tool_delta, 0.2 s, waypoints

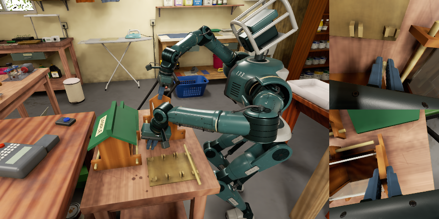R -33 402 828, -26 97 -4, -16 0 99, 12. L -71 524 591, -30 93 21, -95 -27 -16, 9. Base. Camera 560, -1 50 87, 100 2 0

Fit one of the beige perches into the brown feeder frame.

R500500500500500500488 L494500502500500500491
